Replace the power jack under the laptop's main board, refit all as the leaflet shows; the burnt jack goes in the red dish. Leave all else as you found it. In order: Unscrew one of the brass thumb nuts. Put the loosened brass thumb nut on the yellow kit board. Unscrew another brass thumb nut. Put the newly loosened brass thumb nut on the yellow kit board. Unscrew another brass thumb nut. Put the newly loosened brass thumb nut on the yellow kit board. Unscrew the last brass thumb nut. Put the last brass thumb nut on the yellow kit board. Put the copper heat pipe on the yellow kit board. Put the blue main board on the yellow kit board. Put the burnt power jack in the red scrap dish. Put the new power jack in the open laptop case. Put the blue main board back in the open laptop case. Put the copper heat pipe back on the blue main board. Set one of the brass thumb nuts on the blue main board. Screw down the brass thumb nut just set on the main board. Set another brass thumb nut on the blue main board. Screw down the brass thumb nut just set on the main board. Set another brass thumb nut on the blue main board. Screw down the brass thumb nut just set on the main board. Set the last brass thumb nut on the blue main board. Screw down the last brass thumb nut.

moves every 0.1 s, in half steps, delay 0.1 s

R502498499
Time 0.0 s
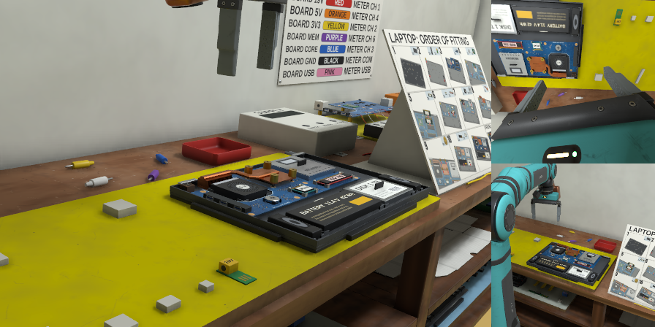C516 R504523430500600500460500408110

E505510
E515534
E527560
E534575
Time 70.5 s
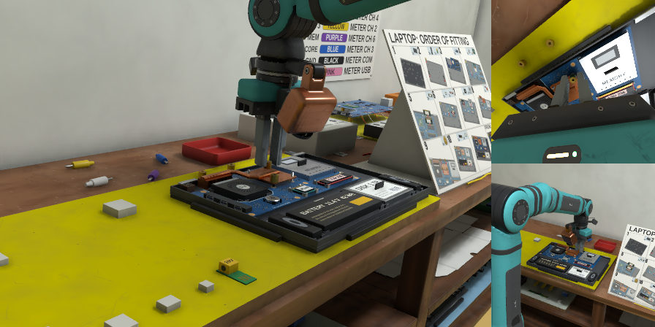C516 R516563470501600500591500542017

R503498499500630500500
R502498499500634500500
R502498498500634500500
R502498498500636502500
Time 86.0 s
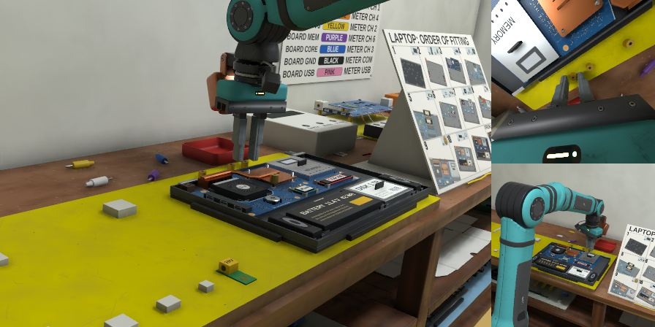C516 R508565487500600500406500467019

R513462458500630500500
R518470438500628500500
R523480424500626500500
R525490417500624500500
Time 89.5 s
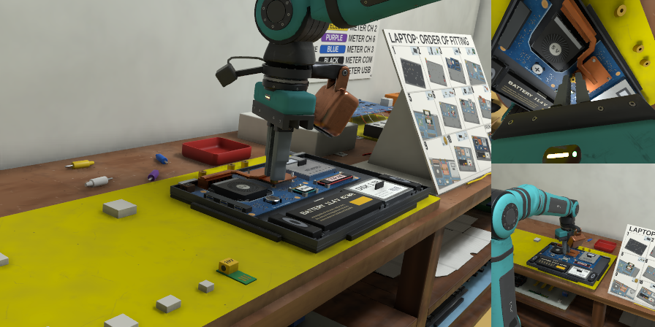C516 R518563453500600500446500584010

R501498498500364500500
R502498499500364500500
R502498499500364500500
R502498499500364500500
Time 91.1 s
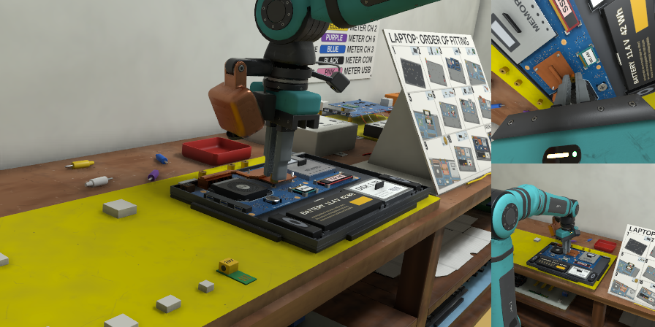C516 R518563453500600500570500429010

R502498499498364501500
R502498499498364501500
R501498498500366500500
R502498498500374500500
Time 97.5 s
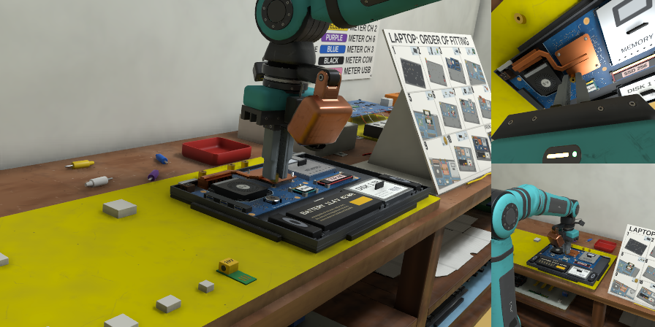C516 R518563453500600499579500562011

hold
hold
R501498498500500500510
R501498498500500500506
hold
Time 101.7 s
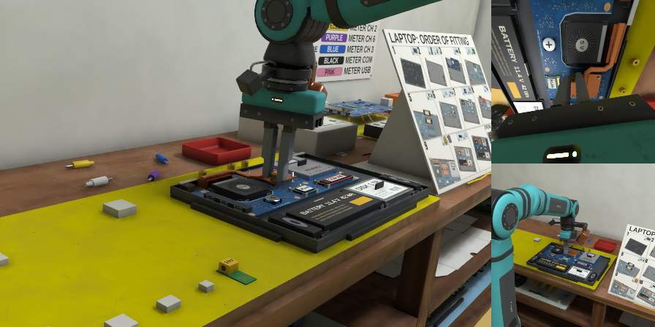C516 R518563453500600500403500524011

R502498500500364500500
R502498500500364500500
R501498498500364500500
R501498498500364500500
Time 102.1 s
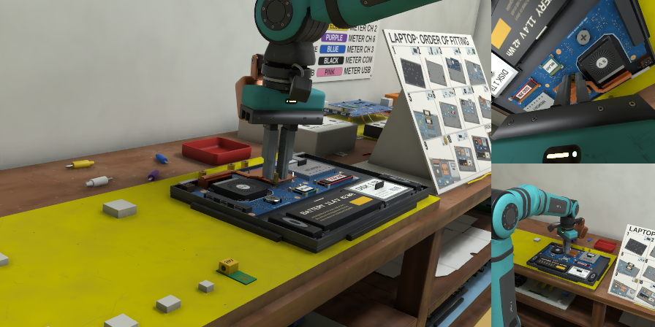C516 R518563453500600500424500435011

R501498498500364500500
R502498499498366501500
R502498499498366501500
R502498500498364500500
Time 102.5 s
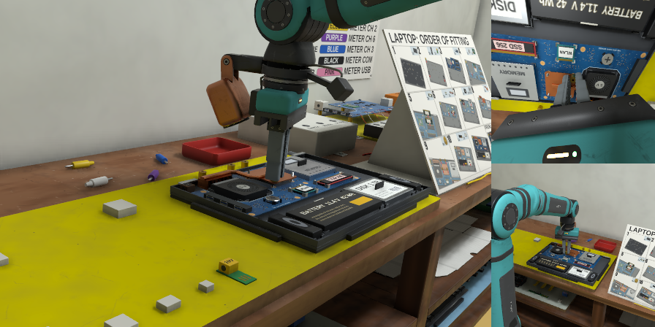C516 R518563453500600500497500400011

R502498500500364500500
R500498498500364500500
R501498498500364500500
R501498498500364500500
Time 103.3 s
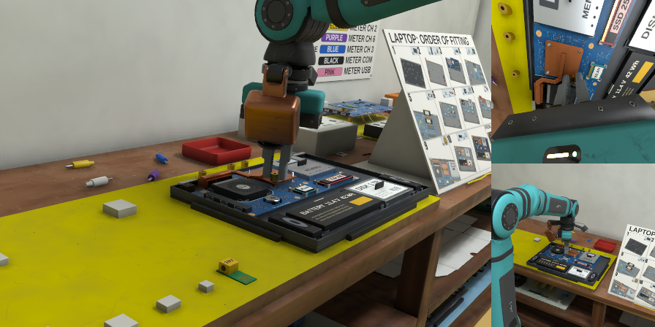C516 R518563453500600500600500496011

R502498498500372500500
R501498498500410500500
hold
R501498498
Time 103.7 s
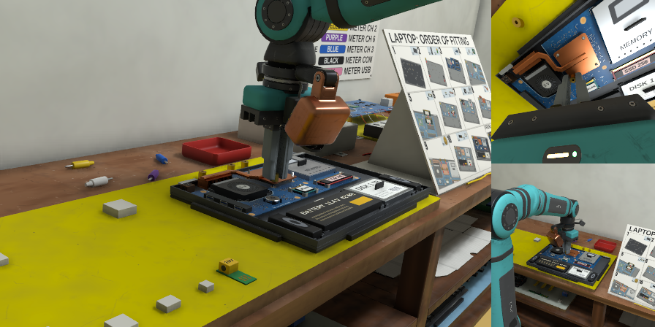C516 R518563453500600500579500562011

hold
hold
R501498498500500500510
R501498498500500500506
hold
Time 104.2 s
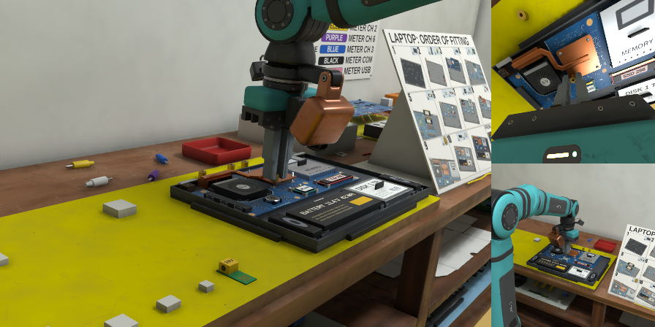C516 R518563453500600500578500562020

hold
R501498498500524500500
R501498498500568500500
R501498498500608500500
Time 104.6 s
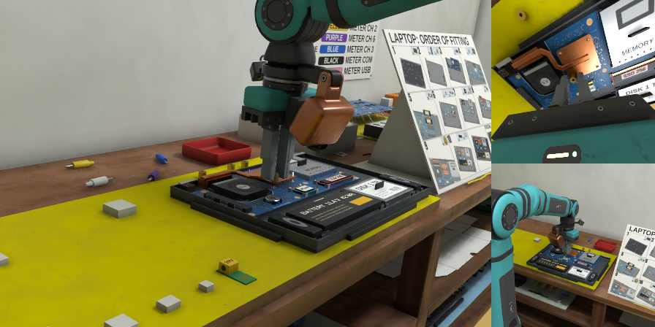C516 R518563453500600500583500556017

R502498501500630500500
R502498501500634500500
R502498500500636500500
R502496498500636500500
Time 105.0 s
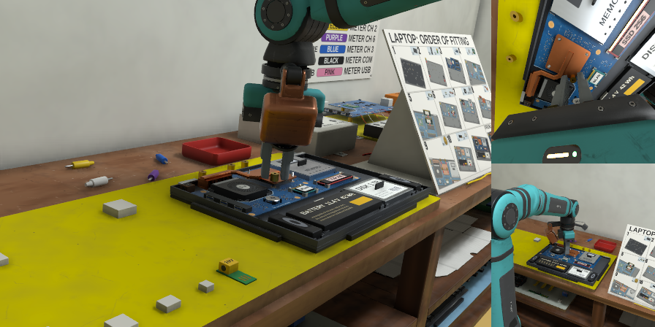C516 R518563453500600500598500482017

R501496498500636500500
R502498499500636500500
R502498499500636500500
R501498498502636501500
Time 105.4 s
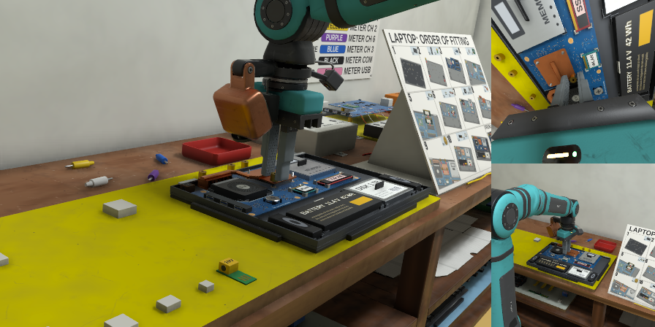C516 R518563453501600499543499410017

R501498498502634501500
R500498498502634500500
R502498500500636500500
R502498500500636500500
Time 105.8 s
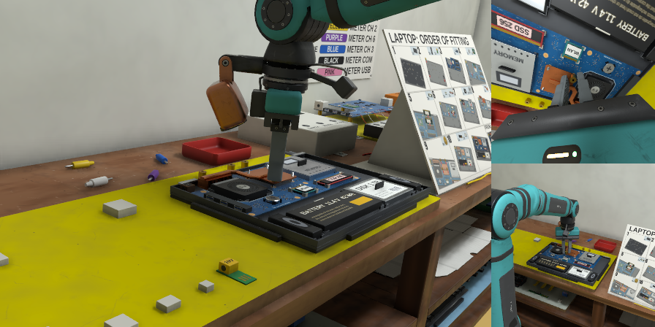C516 R518563453500600500472500404017

R502498499500636500500
R501498497500636500500
R501498499501636499500
R501498498501636498500
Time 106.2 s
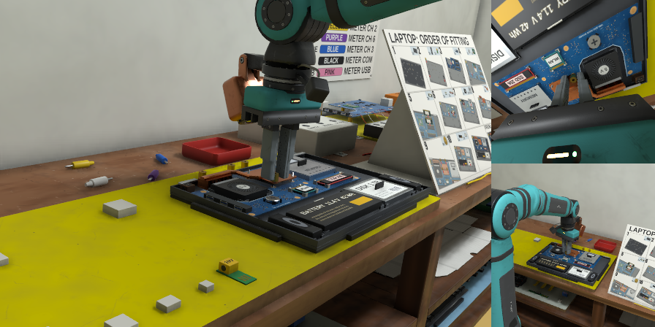C516 R518563453500600499410500457017

R501498498501634498500
R500498498500634500500
R502498500500636500500
R502498499500636500500
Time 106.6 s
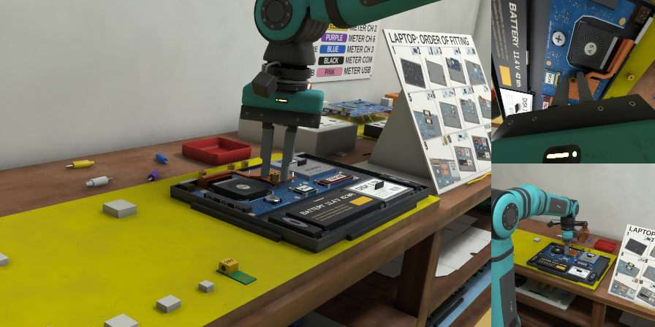C516 R518563453500600499412500547017

R502498499502636499500
R502498499502610499500
R501498498500566500500
hold
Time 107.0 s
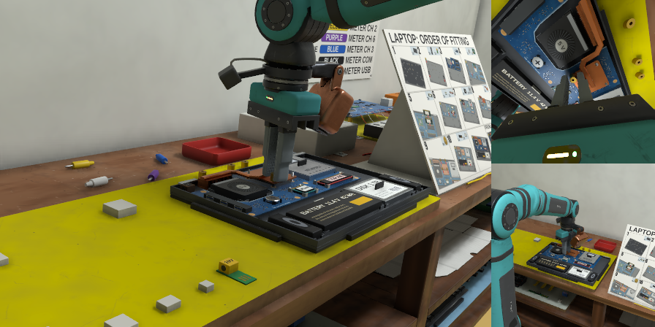C516 R518563453500600500462500592017

hold
R501498498500500500483
hold
hold
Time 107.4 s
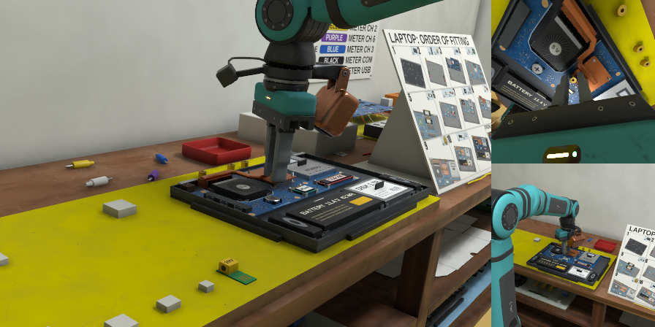C516 R518563453500600500464500593011

hold
R501496498500474500500
R501496498500430500500
R501496498500390500500
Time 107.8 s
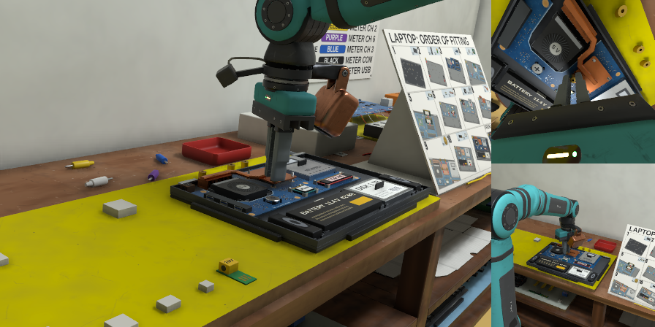C516 R518563453500600500456500590010

R501496498500372500500
R501496498500366500500
R502496499500364500500
R502496499500364500500
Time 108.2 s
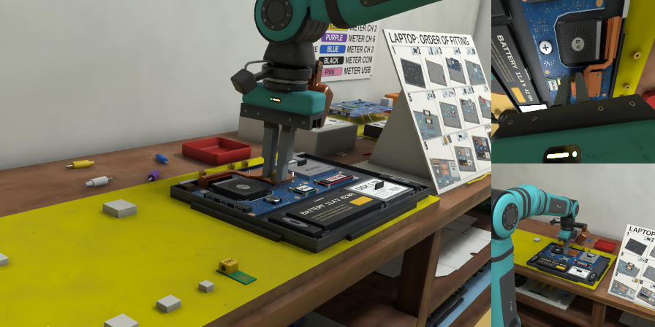C516 R518563453500600500403500523010

R502496500500364502500
R502494500500366502500
R500494498500366502500
R501494498500364500500
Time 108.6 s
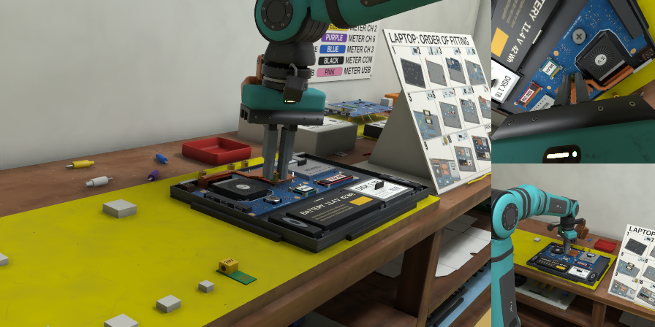C516 R518563453500600500412500453010

R501494498500364500500
R501494499500364500500
R502494499500364500500
R502494499498364501500
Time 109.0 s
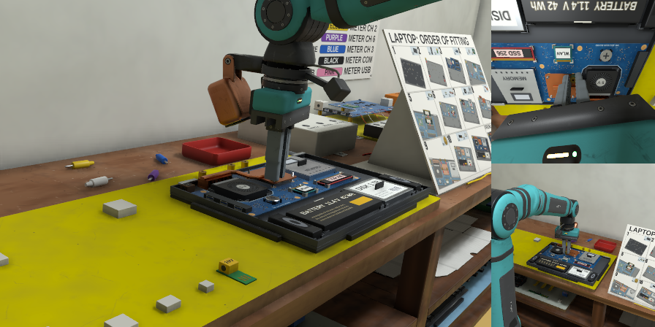C516 R518563453500600500476500403011

R502494500498364500500
R502494498500366500500
R502494499500364500500
R501494498500364500500
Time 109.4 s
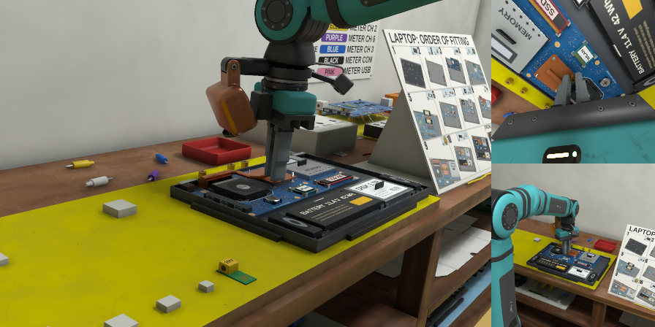C516 R518563453500600500556500417011

R501492498500364500500
R502492499500366500500
R502492499500366500500
R502492500500364500500
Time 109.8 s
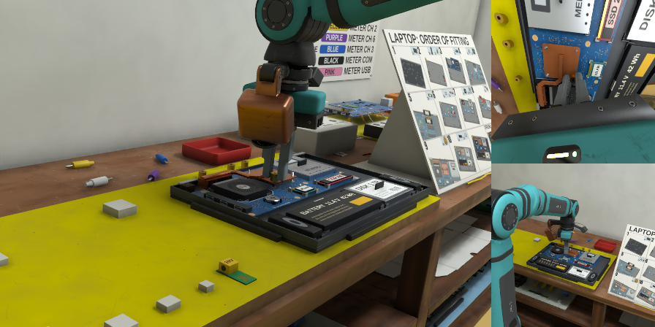C516 R518563453500600500599500486010

R502494500500364500500
R500498500500390500500
R501498498501434498500
R501498498
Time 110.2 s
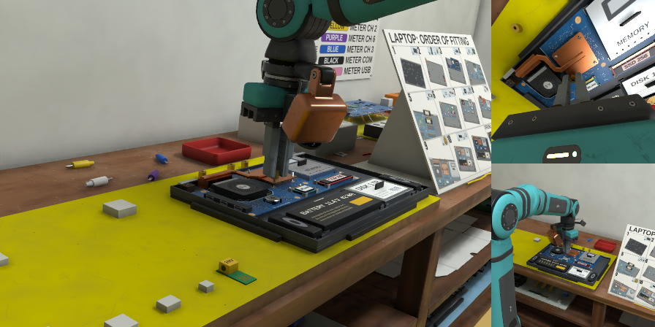C516 R518562453500600500582501558010

hold
hold
R501490498500538500500
R500484500500578500500
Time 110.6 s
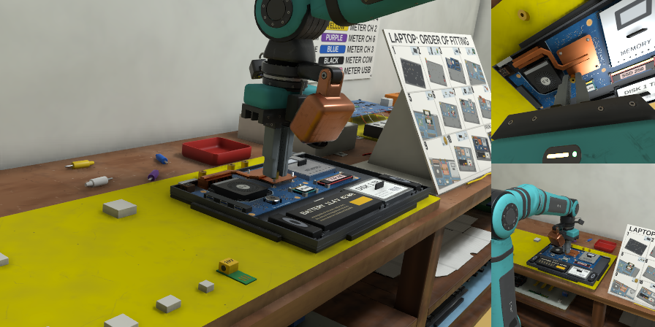C516 R518562453500600500579500562010

R493480507500614500500
R483484516500626500500
R467490532499632502500
R454494546500634502500
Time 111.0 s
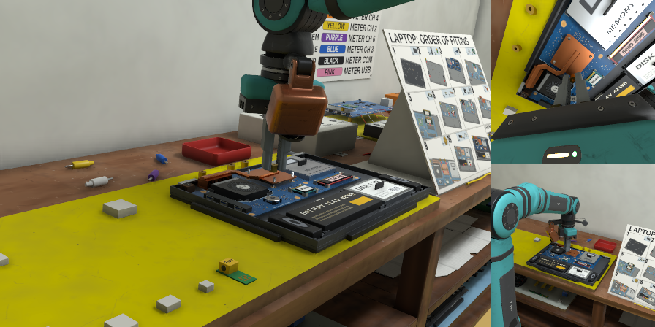C516 R516559455501600500600499499010

R438496559500634502500
R430500568500634500500
R430508566502634499500
R437520559501634499500
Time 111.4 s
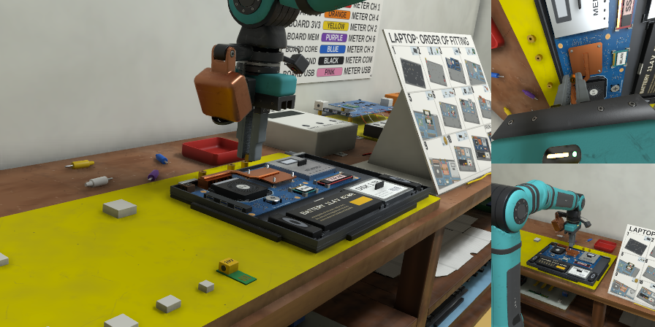C516 R505559466500600499567499426010

R454528543503634500500
R473532525502636501500
R487530512502632500500
R498526502502624502500
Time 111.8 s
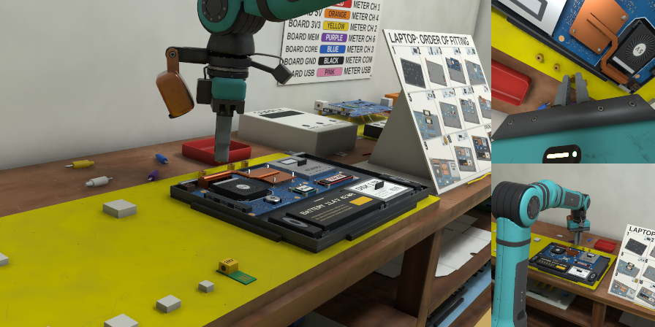C516 R497565473501600499490499400010

R500522500502596500500
R501514497500554500500
R501508497500520500500
hold
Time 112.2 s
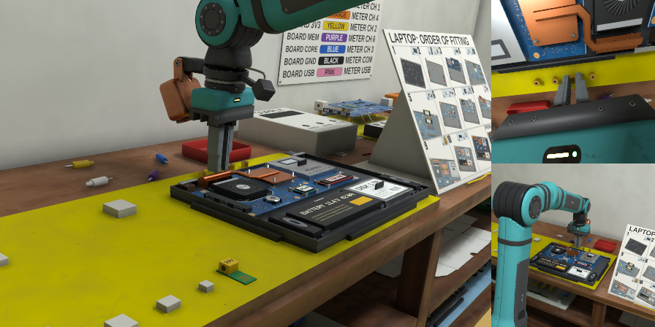C516 R497569474500600499441500419010

R502500499500502500510
R502498499500500500508
hold
hold
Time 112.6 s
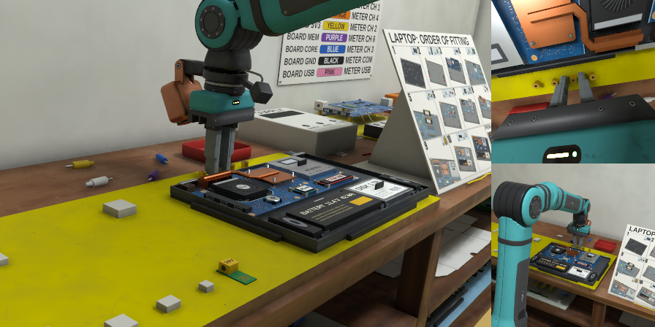C516 R497569474500600500441500419018

hold
hold
R500486497
R502474496
R505466496
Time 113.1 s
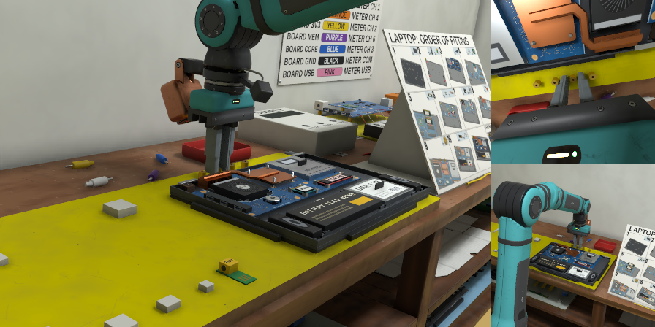C516 R497567474500600500441500419018

R512464493500502500500
R529468482500504500500
R549470469500504500540
R571480455500504500540
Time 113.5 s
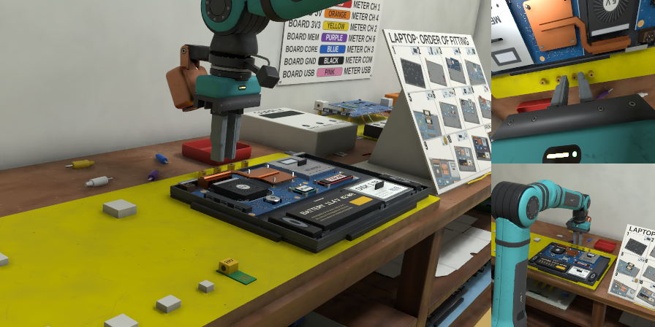C516 R501562471500600500440500420022

R584488449500504500540
R584496448500504500522
R576496454500504500500
R560498463
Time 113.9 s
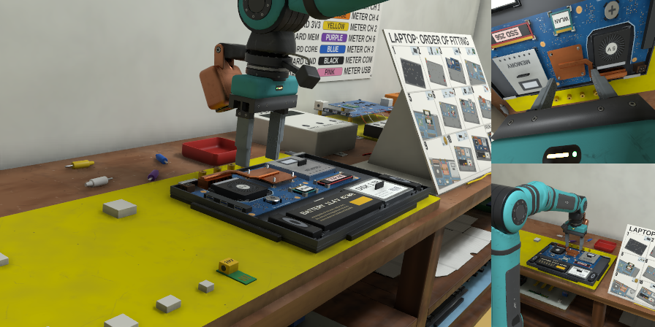C516 R515561462500600500438500422066

R543498474
R525498483
hold
hold
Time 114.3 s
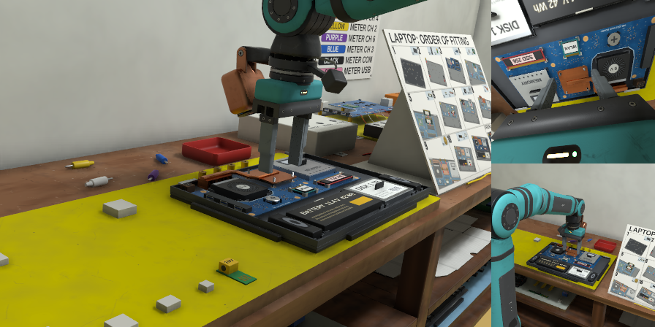C516 R521561459500600500437500422066

hold
R502508499500502500500
R502516499
R502524499
R502522499
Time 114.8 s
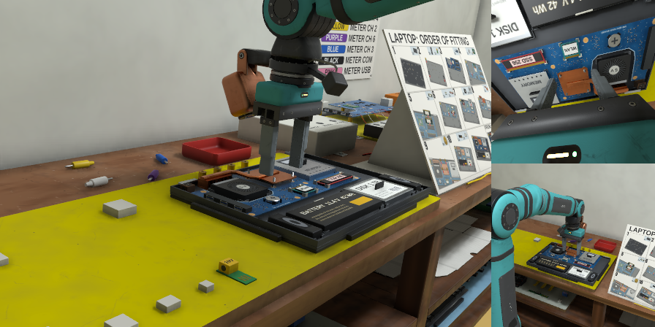C516 R521563459500600499437500423066

R502518499
R502512499
hold
hold
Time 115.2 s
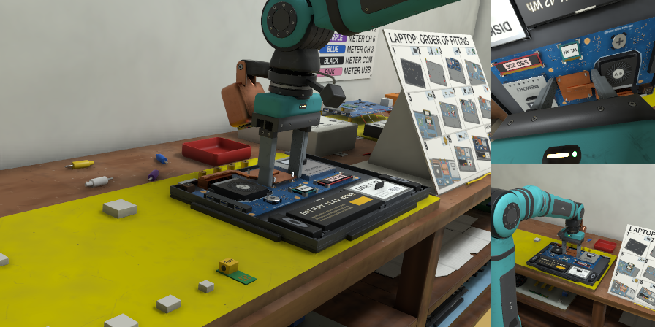C516 R521566459500600499437500423066

hold
R502498499500500500480
hold
hold
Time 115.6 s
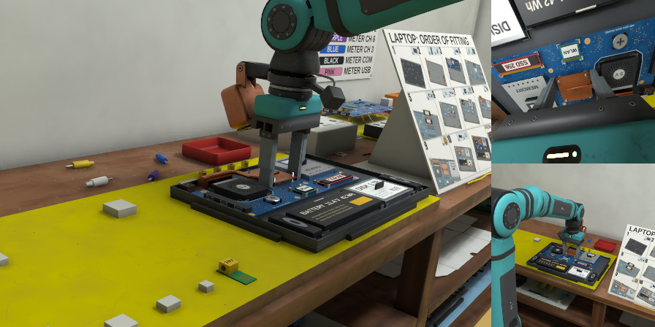C516 R521566459500600499437500423059

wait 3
R502490499
R502484499
R502478499
R500478497
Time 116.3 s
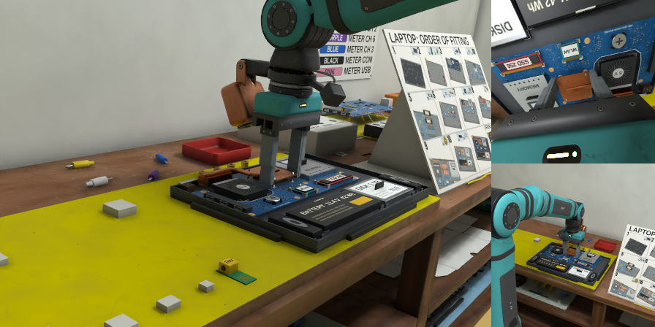C516 R521564459500600499437500423059

R494476492
R482476484
R462482469
R444488453
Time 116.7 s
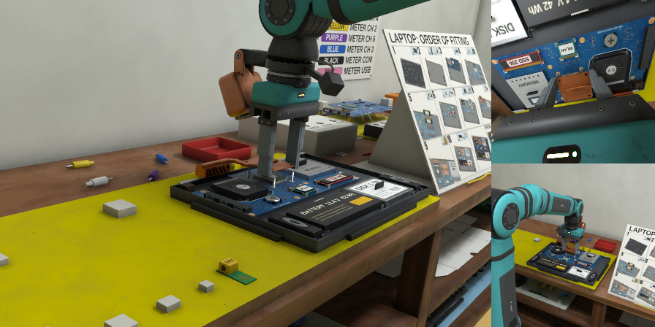C516 R518561457500600500437500423059

R425496437
R415496427
R408498425
R407498424
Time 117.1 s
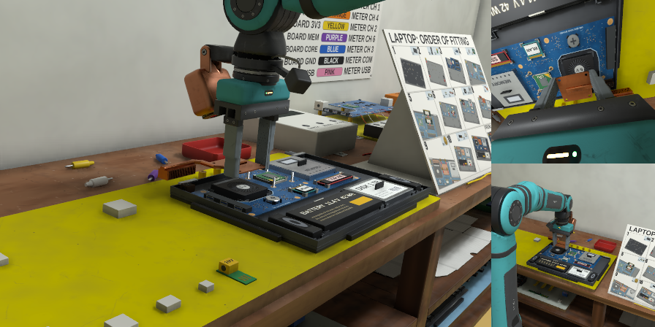C516 R503560445501600500437500422059

R407498424
R406498422
R406498422
R407498424
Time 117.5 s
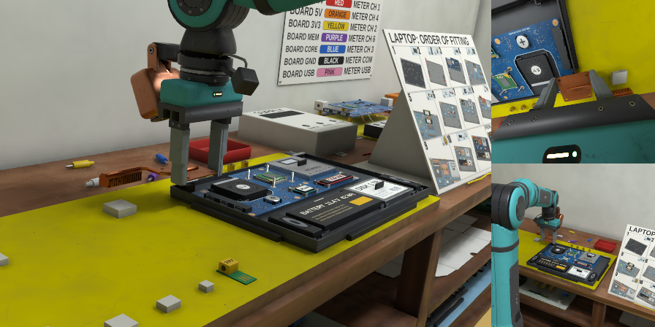C516 R486560432501600500437500423059

R416504432
R429512442
R452522460
R471530474
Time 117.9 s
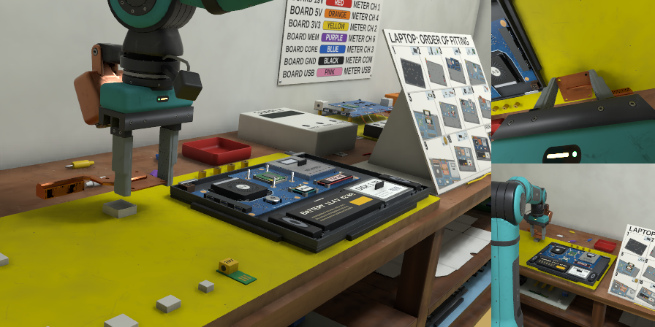C516 R473563421501600500437500423059

R490528490
R497524497
R500518500
R503512500
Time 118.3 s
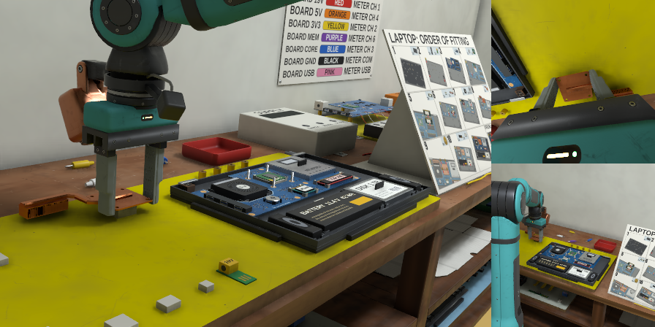C516 R471568419500600499437500423059

hold
R503500500500500500510
R500500500500500500507
hold
